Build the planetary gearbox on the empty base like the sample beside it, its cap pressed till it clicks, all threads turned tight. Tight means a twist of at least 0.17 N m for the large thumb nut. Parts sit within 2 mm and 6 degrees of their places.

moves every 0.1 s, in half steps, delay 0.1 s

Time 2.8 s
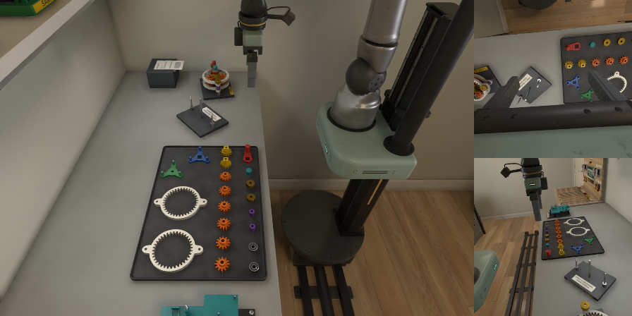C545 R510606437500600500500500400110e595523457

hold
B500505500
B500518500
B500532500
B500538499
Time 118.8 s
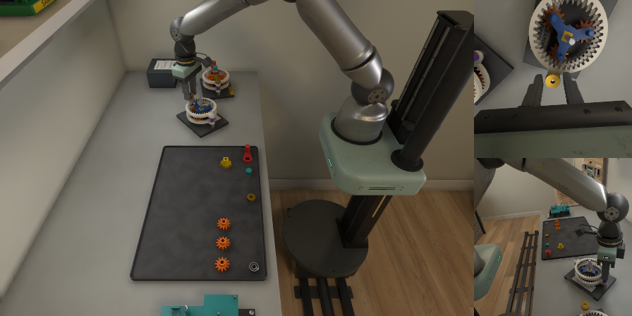C545 R459650478500600500476500403032e535549452

R500500500500392500500
R500500500500394500500
R500500500500394500500
R500500500500392500500
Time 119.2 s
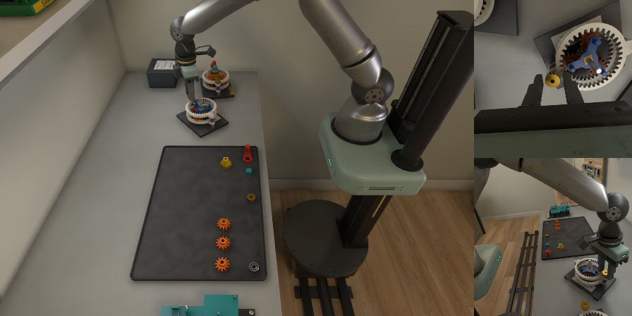C545 R459650478500600500556500417032e536549459

R500500500500392500500
R500500500500392500500
R500500500500392500500
R500500500500392500500
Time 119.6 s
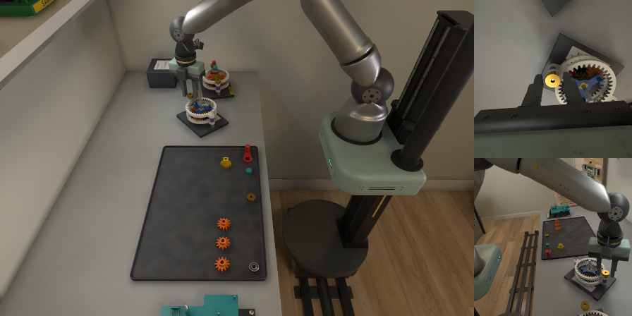C545 R459650478500600500599500486032e538549465

R500500500500392500500
R500500500500392500500
R500500500500392500500
R500500500500400500500
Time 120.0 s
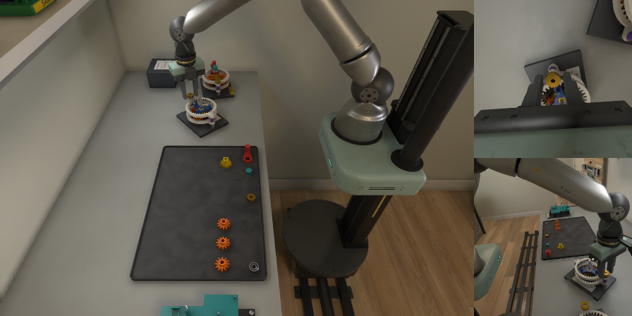C545 R459650478500600500577500564032e539551472

R500500500500440500500
R500500500500480500500
hold
R500500500500500500480
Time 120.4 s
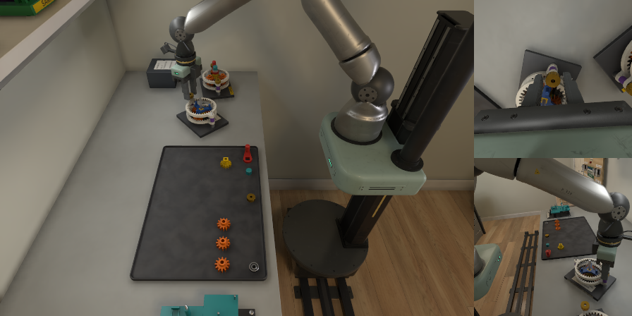C545 R459650479501600500547499588031e540551474

hold
hold
hold
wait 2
R500500500500548500500e497494480
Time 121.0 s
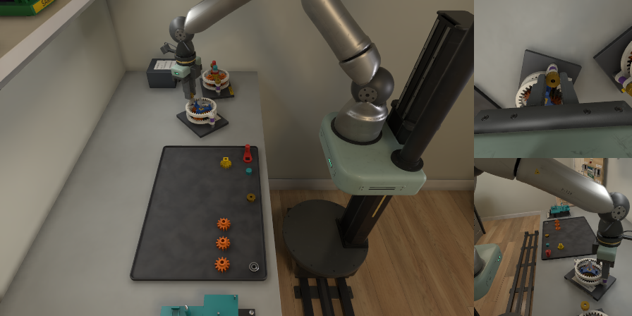C545 R459650479500600500547499588022e540551474

R500500500500594500500
R500500500500606500500
R500500500500608500500
R500500500500608500500
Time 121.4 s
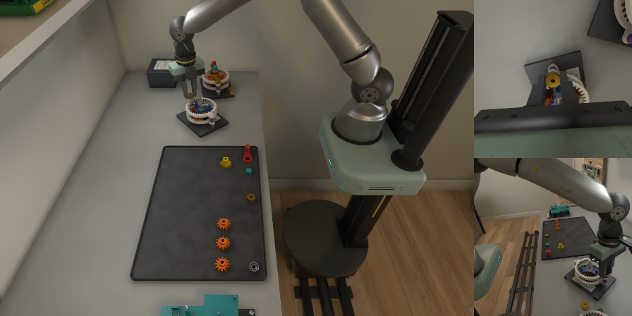C545 R459650479501600500595500530022e538550468

R500500500500608500500
R500500500500608500500
R500500500500608500500
R500500500500608500500
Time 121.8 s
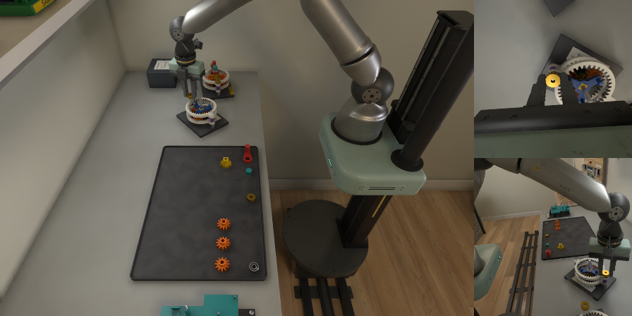C545 R459650479500600500586500449022e537549461

R500500500500608500500
R500500500500608500500
R502500500500608500500
R502500500500608500500
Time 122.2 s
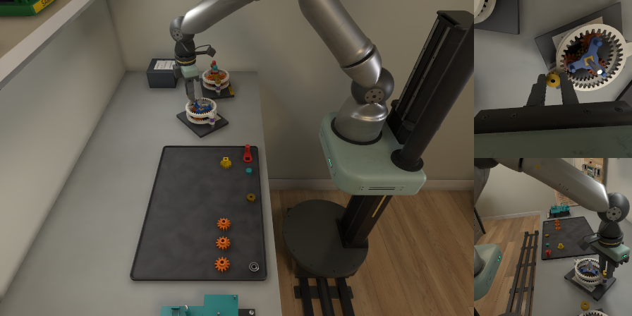C545 R459650479500600500520500402022e536549455

R502500500500608498500
R502500500500608498500
R502500500500608500500
R502500500500608500500e489508464
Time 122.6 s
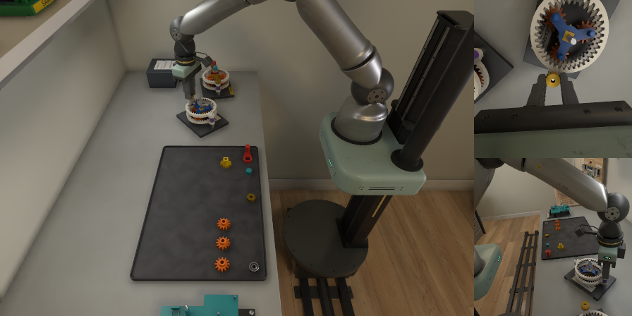C545 R459650479500600500441500420022e534550448

R500500500500608500500
R500500498500606500500
R500500500500606500500
R500500500500608500500
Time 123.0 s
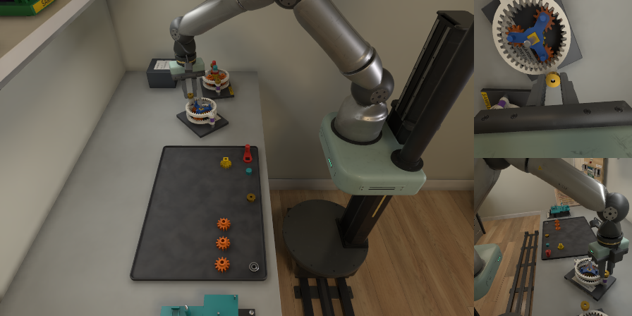C545 R459650479500600500401500490022e531552441

R500500500500608500500
R500500500500608500500
R500500500500608500500
R500500500500608500500
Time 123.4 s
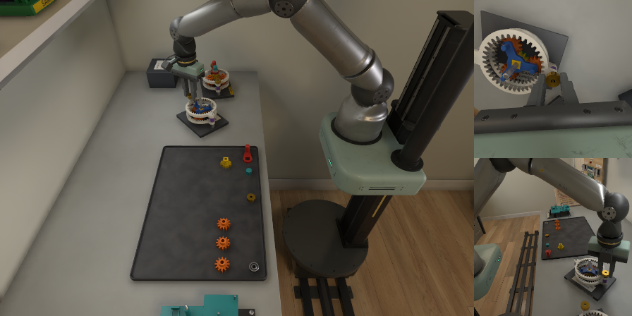C545 R459650479500600500426500567022e529555434

R500500500500608500500
R500500500500608500500
R500500500500600500510
R500500500500562500500
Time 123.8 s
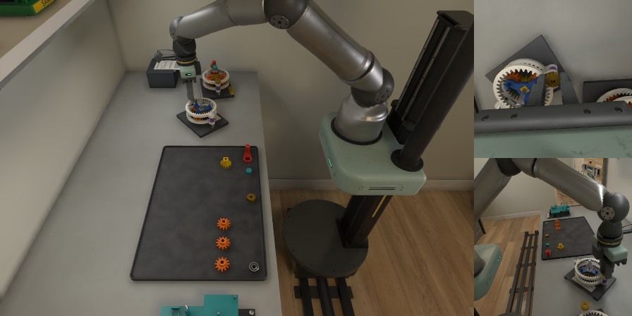C545 R459650479500600500497500600032e527559428

R500502500500514500500
R500502500500456500500
R500500500500412500500e507486518
R502500502500394500500
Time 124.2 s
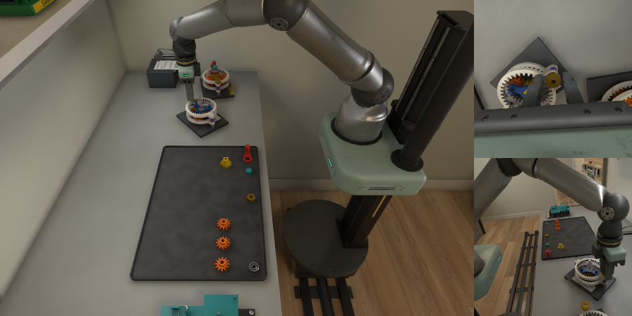C545 R459650479500600500472500596032e527558430

R500500500500392500500
R500498500500392500500
R500500500500392500500
R500500500500392500500
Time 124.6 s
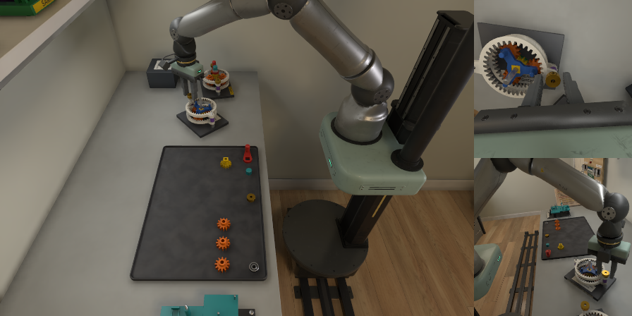C545 R459650479500600500410500543032e530554437

R500500500500392500500
R500500500500392500500
R500500500500392500500
R500500500500392500500
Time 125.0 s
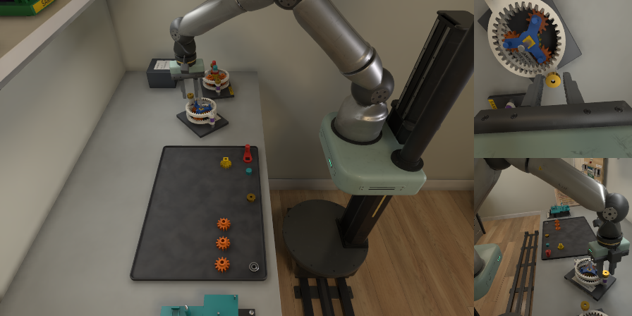C545 R459650479500600500407500462032e532551444

R500500498500392500500
R500500500500394500500
R500500500500394500500
R500500500500392500500
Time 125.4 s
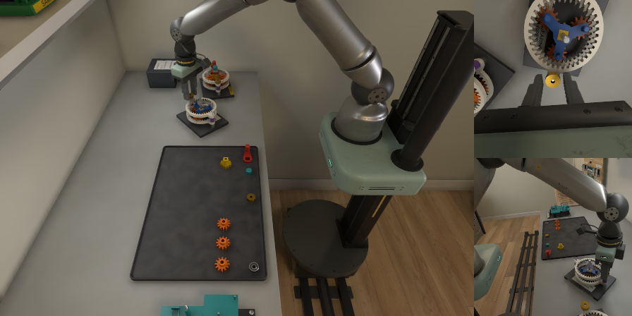C545 R459651479499600500466500406032e534549451

R500500500500392500500
R500500500500392500500e505500522
R500500500500392500500
R500500498500392500500
